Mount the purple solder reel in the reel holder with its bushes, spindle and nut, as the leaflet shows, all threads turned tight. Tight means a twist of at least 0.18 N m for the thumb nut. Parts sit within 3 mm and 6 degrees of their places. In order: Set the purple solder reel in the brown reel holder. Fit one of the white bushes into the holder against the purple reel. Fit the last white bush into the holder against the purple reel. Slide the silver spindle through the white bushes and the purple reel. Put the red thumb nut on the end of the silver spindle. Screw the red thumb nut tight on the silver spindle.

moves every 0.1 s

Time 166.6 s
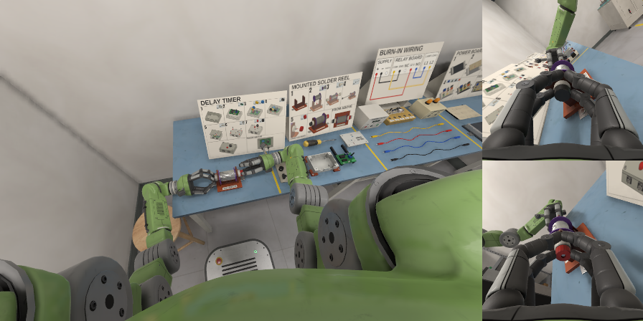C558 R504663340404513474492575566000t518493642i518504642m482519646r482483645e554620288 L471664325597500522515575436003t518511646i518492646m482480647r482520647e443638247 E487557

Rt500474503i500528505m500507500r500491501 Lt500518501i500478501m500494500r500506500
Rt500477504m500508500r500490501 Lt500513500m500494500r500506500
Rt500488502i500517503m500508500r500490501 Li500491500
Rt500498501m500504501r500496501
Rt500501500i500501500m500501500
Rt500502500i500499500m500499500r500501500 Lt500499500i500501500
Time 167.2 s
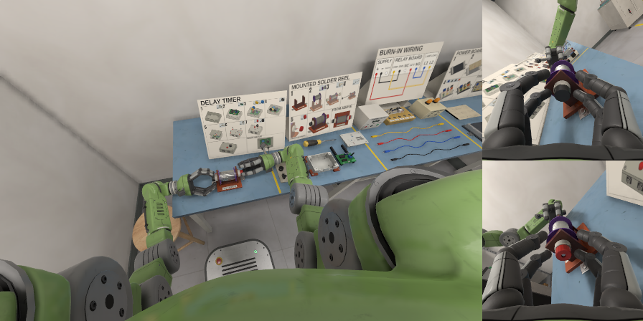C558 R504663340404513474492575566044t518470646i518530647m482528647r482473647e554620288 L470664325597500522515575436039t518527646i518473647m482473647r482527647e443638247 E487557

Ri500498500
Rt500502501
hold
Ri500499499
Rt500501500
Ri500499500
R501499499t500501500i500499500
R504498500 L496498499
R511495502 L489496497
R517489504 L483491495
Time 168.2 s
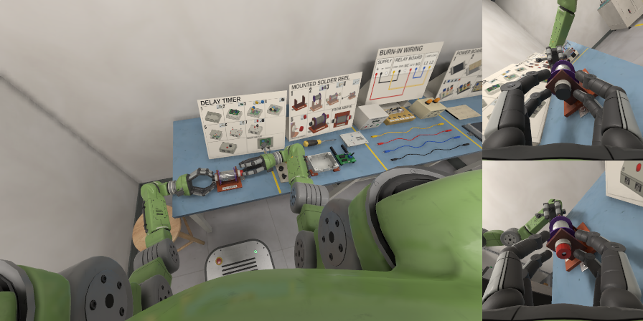C558 R506662340404513474492575566037t518473647i518527647m482527647r482473647e555620288 L468663325597500522515575436037t518526646i518474647m482473647r482527647e442638247 E487557

R520479505e507494503 L479483494
R520472504e507491501 L479475495e496497501
R518468503 L481470495
R515468503e505485503 L484471495500501500500e497499501
R513473503e505488503 L487475496e496491502
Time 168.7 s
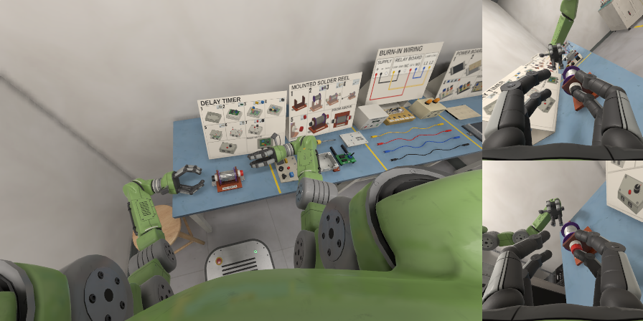C558 R516649343404514474493575566037t518473647i518527647m482527647r482473647e558614289 L458651323597500522515575436037t518526646i518474647m482473647r482527647e441636247 E487557

R509481502 L491482498
R504490500 L496491499
hold
hold
hold
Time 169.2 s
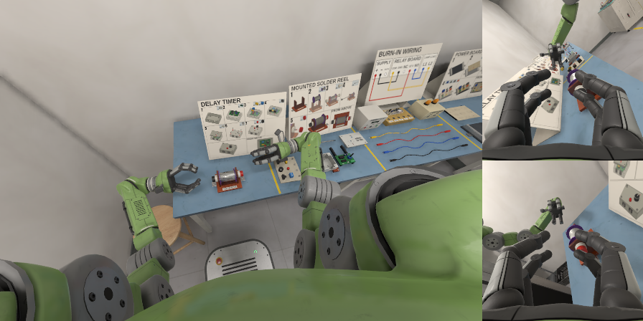C558 R518645344404513474492575566037t518473647i518527647m482527647r482473647e559612289 L456648322598500522514575436037t518526646i518474647m482473647r482527647e440635247 E487557

R500499499
hold
hold
hold
hold
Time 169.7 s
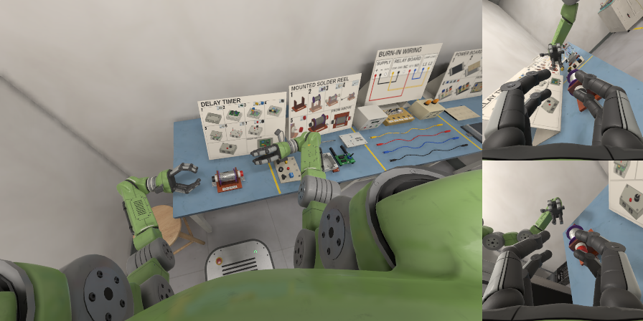C558 R518645344404513474492575566037t518473647i518527647m482527647r482473647e559612289 L456648322598500522514575436037t518526646i518474647m482473647r482527647e440635247 E487557

done
